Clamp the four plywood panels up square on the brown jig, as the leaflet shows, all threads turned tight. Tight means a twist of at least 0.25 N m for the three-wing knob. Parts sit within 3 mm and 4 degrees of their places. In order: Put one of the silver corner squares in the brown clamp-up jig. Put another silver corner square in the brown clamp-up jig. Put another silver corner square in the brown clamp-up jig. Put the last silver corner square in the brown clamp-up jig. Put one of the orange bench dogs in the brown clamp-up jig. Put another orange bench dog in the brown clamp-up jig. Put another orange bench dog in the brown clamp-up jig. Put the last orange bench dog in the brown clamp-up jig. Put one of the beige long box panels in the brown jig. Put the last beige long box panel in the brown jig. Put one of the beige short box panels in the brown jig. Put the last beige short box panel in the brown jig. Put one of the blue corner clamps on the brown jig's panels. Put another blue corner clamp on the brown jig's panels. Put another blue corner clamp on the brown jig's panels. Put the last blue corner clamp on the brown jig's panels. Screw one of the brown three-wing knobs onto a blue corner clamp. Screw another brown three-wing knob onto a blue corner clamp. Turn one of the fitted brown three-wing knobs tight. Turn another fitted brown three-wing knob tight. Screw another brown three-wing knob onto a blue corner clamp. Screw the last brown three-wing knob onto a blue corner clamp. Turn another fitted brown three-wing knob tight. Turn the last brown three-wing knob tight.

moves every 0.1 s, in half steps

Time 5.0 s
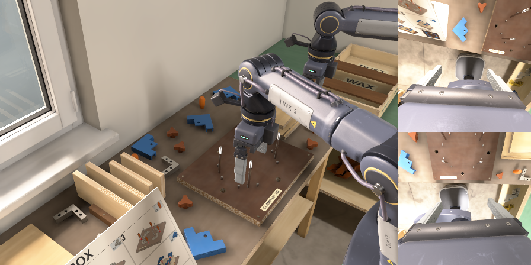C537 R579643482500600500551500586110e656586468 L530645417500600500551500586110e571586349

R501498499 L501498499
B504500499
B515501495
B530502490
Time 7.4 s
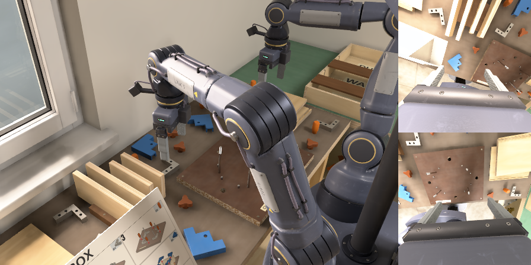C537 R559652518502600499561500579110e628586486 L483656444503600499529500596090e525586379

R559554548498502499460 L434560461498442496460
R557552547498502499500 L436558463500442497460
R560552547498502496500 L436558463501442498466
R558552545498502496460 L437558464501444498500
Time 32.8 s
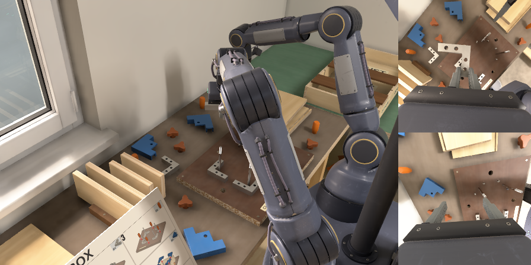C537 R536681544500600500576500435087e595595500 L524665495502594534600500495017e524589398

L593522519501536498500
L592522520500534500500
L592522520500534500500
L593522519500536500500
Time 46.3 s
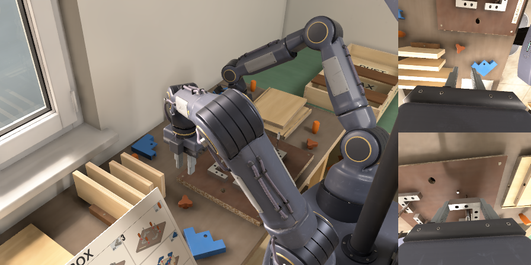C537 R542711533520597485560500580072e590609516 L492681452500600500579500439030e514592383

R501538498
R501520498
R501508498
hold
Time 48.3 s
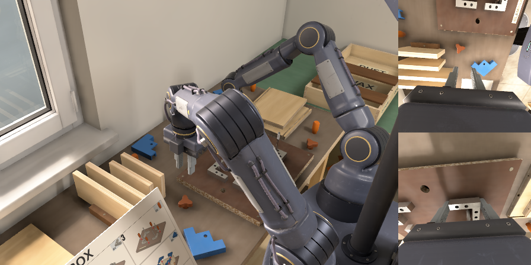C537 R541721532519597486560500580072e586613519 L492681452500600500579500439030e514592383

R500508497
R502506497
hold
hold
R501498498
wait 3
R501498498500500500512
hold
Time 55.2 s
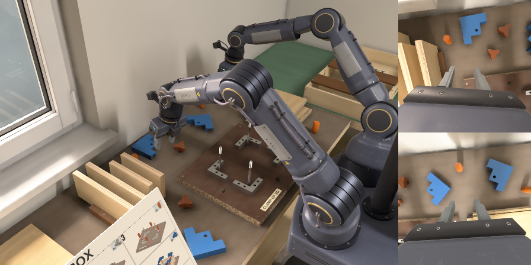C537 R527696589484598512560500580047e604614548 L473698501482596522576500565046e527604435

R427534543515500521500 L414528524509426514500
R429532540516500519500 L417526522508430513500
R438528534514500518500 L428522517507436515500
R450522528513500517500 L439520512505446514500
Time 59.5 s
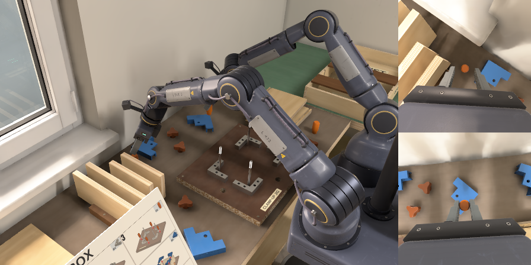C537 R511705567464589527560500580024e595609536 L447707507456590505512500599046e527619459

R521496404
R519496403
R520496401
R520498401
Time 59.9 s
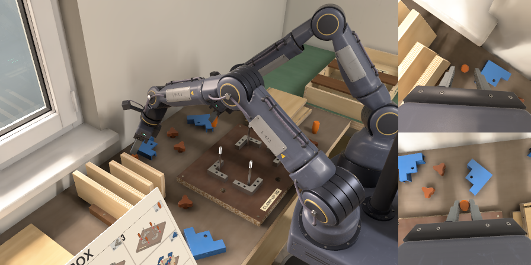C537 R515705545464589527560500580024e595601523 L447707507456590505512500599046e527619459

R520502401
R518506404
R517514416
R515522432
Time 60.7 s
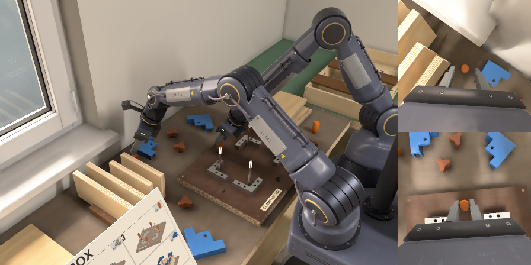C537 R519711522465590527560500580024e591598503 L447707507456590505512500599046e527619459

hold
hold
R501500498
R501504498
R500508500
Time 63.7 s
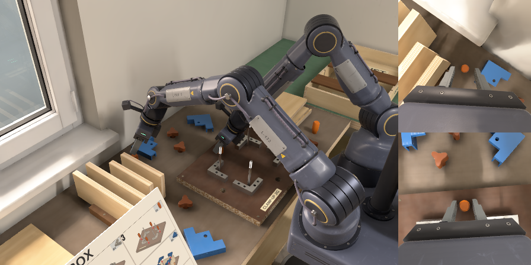C537 R519719522465590526560500580037e585603501 L447707507456590505512500599046e527619459

R503492500 L502504501
R503476500 L498524503
R502456501 L495542504
R502432501 L493550502
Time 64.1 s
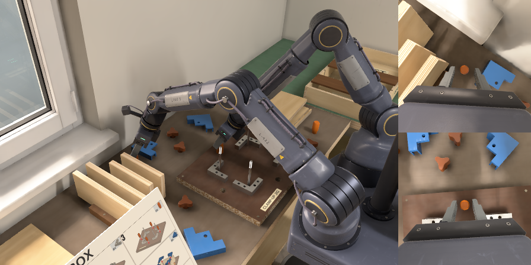C537 R519712522465590526560500580037e589600503 L446713508456590505512500599046e526623461

R507422515498502499500 L493548502500500500500
R518434543498504499500 L494538501
R528458570498504496510 L497524500500500500464
R534480582498506496500 L500510500
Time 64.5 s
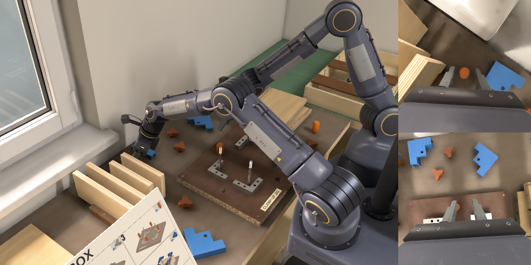C537 R523700533467591526562500579038e600594512 L444721508457590505512500599046e523629463

R537494589497506498500
R538504584497506498500
R535504585498506496500
R535504588498506496500
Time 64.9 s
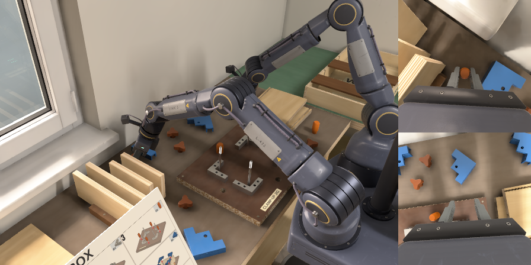C537 R530701550470592526565500576047e606595524 L444721508457590505512500599024e523629463

R535506588498506496500
R536506586498506496500
R535506585497506498500 L502492497500502500500
R536504586497506498500 L509476494500506500500
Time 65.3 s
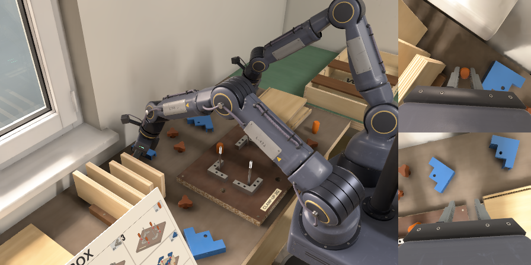C537 R539702573474593525569500572047e611598534 L445720508457590505513500599024e523628462

R537504589498506496500 L523462489500518500500
R535504585497506498500 L550462479500540500500
R536506586497506498500 L572468469501558498500
R535504585498506496500 L583476464501564498500
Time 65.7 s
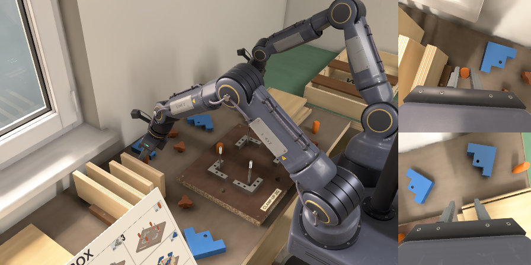C537 R545704589477594523572500570047e615603543 L454713504460590517539500592024e526614451

R535504588498506496500 L589482463500568500500
R534506586497506498500 L590486464500572500500
R535506585497506498500 L589488463500570497500
R536504586497506498500 L591488460500572497500
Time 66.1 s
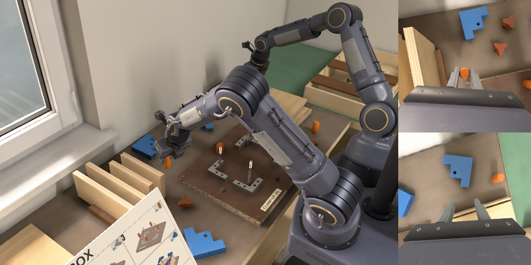C537 R553705609481596522575500566047e617610552 L474710496474590535580500560024e524605429

R535504585497506498500 L591488460500572500500
R535504585498506496500 L592488458500570500500
R533504581498504496500 L592490458501570498500
R528504570498504499500 L591492457500570497500
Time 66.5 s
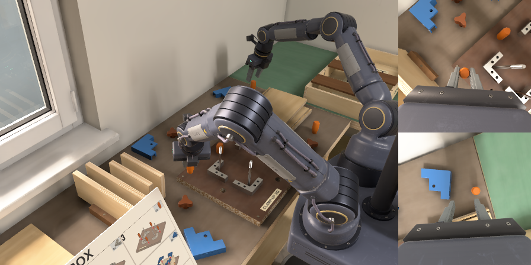C537 R561707630484597519578500563047e617621560 L496707487498590544600501504024e522604407

R523504556498504499500 L591494457500570497500
R518500540498504499500 L593498454501572498500
R509498521 L586504456501566498500
R504498508 L575512461498558499500
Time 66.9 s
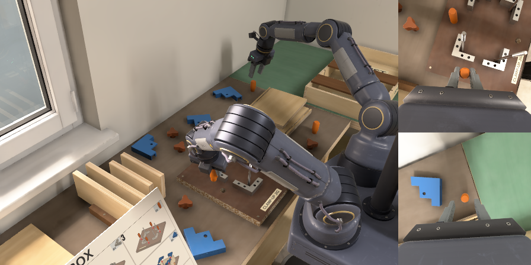C537 R564707638485597519579500562047e616628565 L516708477520590539589501454024e522607395

L557518470498544499500
R501500498 L532522484501524498500
L513520492501508498500
hold
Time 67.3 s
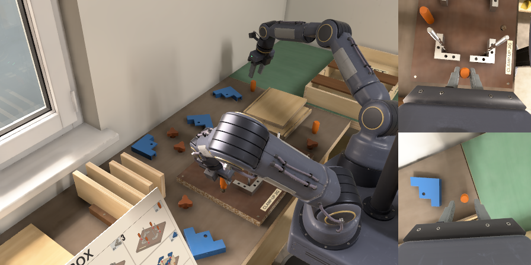C537 R564707638485597519579500562047e616629565 L522712474527590535580500440024e520610394

L501502498
L498498499499500502500
hold
L501498498
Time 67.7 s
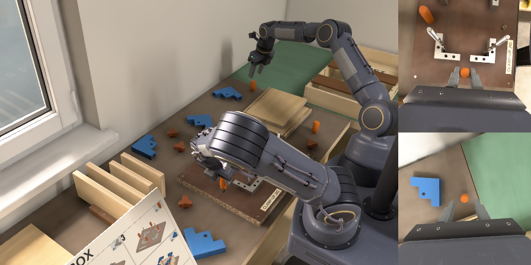C537 R564707638485597519579500561047e616629565 L522712474526590535580500440024e520610394

L501502498
L501506498
L500508500
L500508500
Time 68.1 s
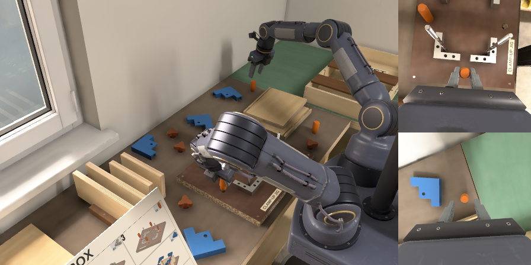C537 R564707638485597519579500561047e616629565 L521714474526590535580500440024e519610395

L500508500
L501508498503500500500
L501508498
L501510498500500500500
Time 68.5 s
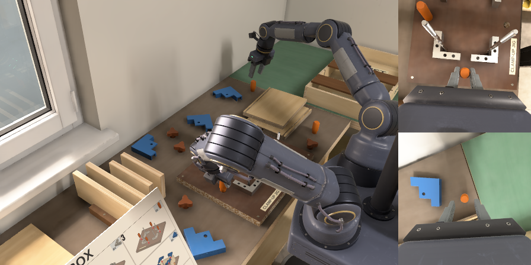C537 R564707638485597519579500561047e616629565 L521716474526590536580500440024e518612395

L501510498
L500508497
L500508497
L500510497
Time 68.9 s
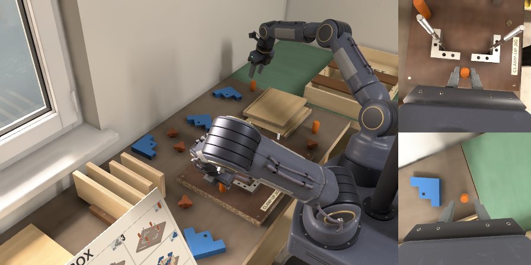C537 R564707638485597519579500561047e616629565 L521718474527590535580500440024e516613396

L500510497
L500508497
L500506497
hold
hold
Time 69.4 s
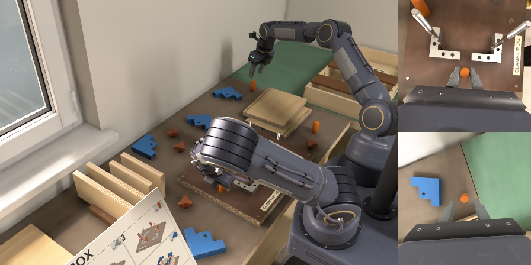C537 R564707638485597519579500561047e616629565 L521719475526590535580500440024e515614396

L501500498
hold
hold
hold
L501498498
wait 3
L501500498500500500513
hold
hold
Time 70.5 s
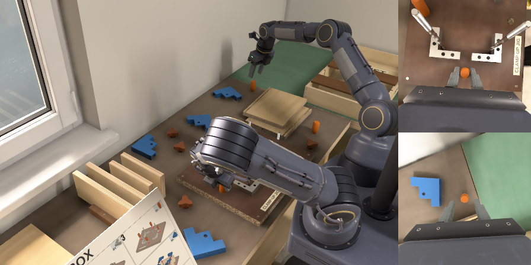C537 R564707638485597519579500561047e616629565 L521719474526590535580500440032e516614396

hold
R501500498 L501496498
R500516500 L501482498
R498534503 L500462497
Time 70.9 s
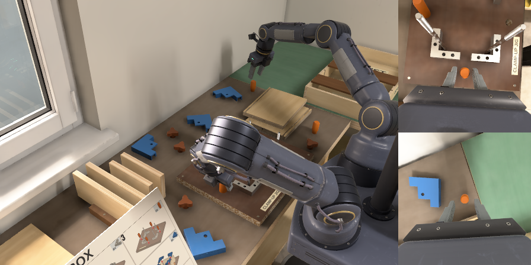C537 R564709638485597519579500562047e616629565 L521718474526590535580500440037e516613396

R496546505 L488438496500494500500
R496550502 L476422492499486502496
R497542500502500501500 L452424487496476502500
R499528502502500501463 L431440482496466502500
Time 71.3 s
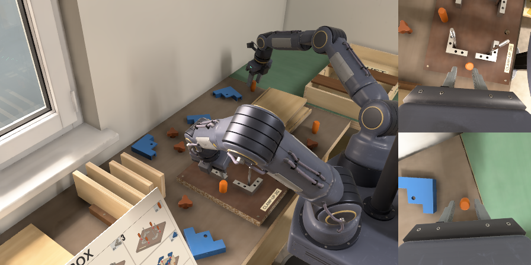C537 R563719639485597519579500562047e614635567 L515703473522591536586500449037e526605392

R500514500 L415460478495456504500
L406478473493452502500
L404488475493452502500
L401492473492448501500
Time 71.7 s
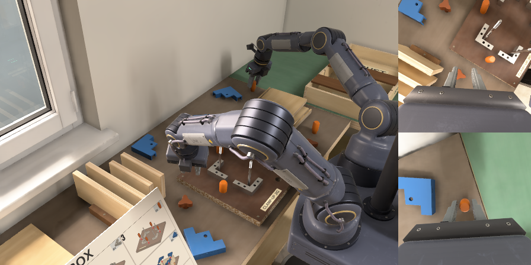C537 R563721639485597519579500562027e614636567 L493697467505593537599500486033e530601391

L402494471492448501500
L402494471492450501500
L406494473493452500500
R501496498 L406494473493450500500
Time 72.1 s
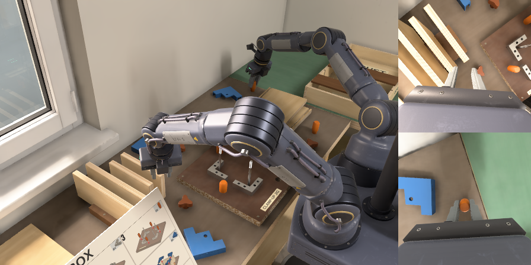C537 R563721639485597519579500562024e614636567 L471696461493595530597499525033e527603395

R501480498 L405494470491450499500
R501458496500498500500 L404492469491448499500
R501436481500492500500 L406492469492448497500
R502424464500486500500 L408492470495450496500
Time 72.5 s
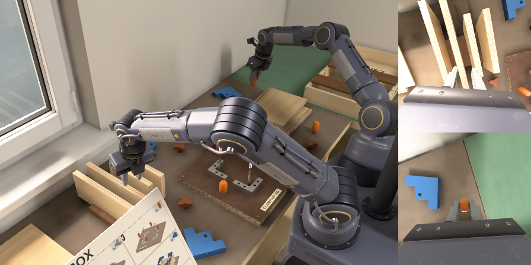C537 R563711637484597519576500565024e615631566 L450694455486597520580500560033e520607402

R502428440500476500500 L416494473495454496500
R503446421500466500500 L430494477495462496500
R503462411500462500500 L450494483497472498500
R504476404498460499500 L468496489497482500500
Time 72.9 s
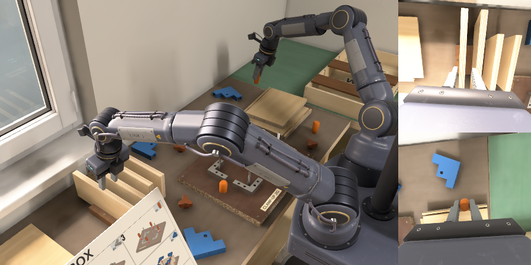C537 R563701620480597515558499582024e623615558 L436693451484598513562500579033e513614408

R503486401498458499500 L485498494
R503492401498458499500 L495500496500498500500
R504496399498458499500 L501498498
R504498399499456502500
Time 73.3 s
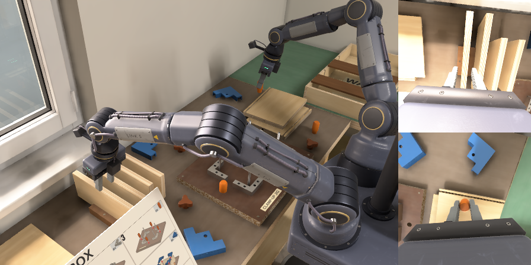C537 R563699597477597507528499596024e630605551 L434694450484598512560500580033e512616410

R504498399499456502500
R505498402498460499500
R505498402498458499500
R505498402499458502500
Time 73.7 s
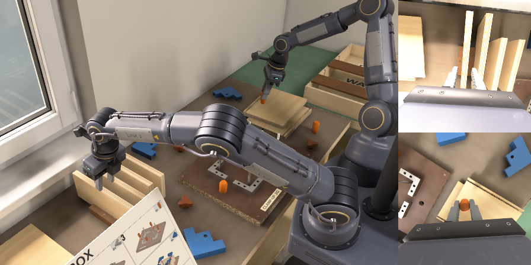C537 R564699576476597499496500600024e636599546 L434694450484598512560500580033e512616410

R506498400499458502500
R506498400500458500500
R506502400500458500500
R506506400498458499500
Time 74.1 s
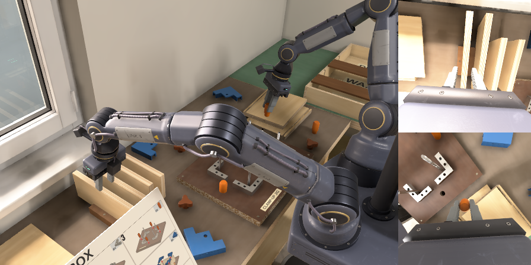C537 R565700554477597492464499593024e639596541 L434694450484598512560500580033e512616410

R505514405498460499500
R506526410500462500500
R505538429500468500500
R503548448500478500500
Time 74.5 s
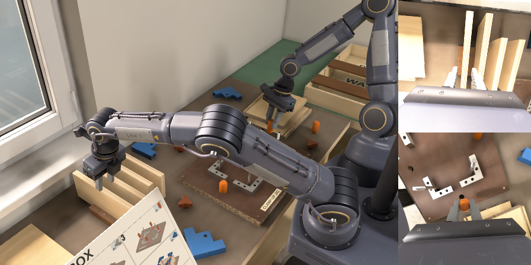C537 R566707536480597486441499581024e636596541 L434694450484598512560500580033e512616410

R503542472499488502500
R503530490
R502516497
R503504500500500500500
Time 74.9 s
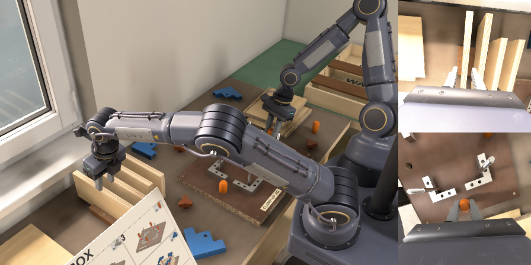C537 R566712533480597485439500579024e632599544 L434694450484598512560500580033e512616410

hold
R502498501
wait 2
R502500501
R502504501
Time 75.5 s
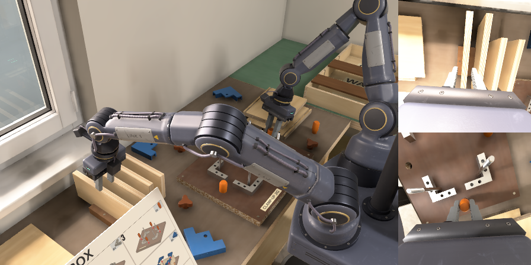C537 R566712534480597485438500579024e632599544 L434694450484598512560500580033e512616410

R502508501
R500510503501500498500
R502510501
R500508500
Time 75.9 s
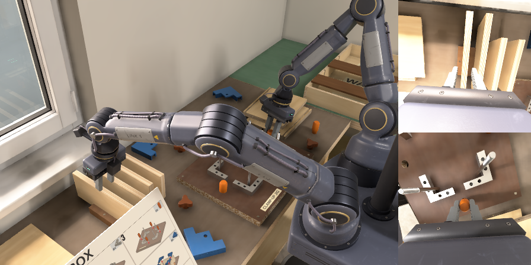C537 R566715534481597485438500579024e630600545 L434694450484598512560500580033e512616410

R501508498
R503508500
R503508500
R502508501e498510513
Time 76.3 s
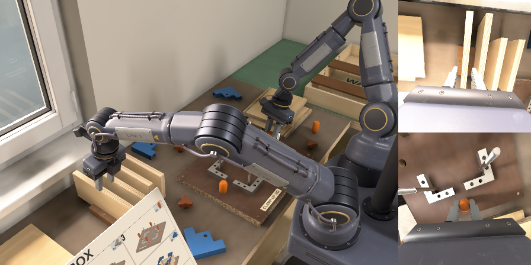C537 R566717534481597485438500579024e629601546 L434694450484598512560500580033e512616410

R502508501e496510512
R502510501e494508508
R502510501e492506504
R502508501e493506502
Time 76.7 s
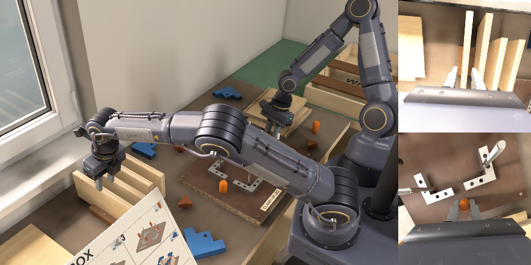C537 R566719534481597485438500579024e628602548 L434694450484598512560500580033e512616410

R502506501e493504502
Re496502502
R502498501
hold
